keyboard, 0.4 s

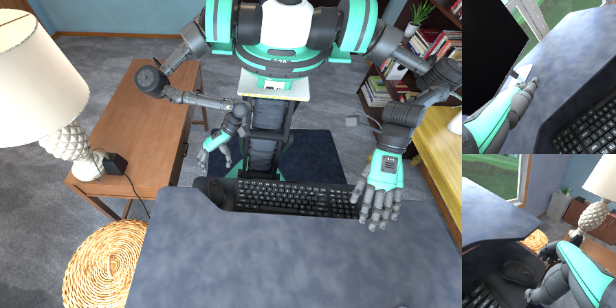R -56 671 430, 6 93 -35, -98 -1 -19, 69, tips 15 5 124, 21 88 125, 4 89 125, -12 89 122, -27 90 109. L 350 558 277, 0 100 2, 23 -2 97, 28, tips 55 -104 74, 26 -141 101, 5 -153 102, -17 -145 97, -40 -123 85. Camera 966, 0 81 58, 100 1 0

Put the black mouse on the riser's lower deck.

R> d2 r24 w18 q1
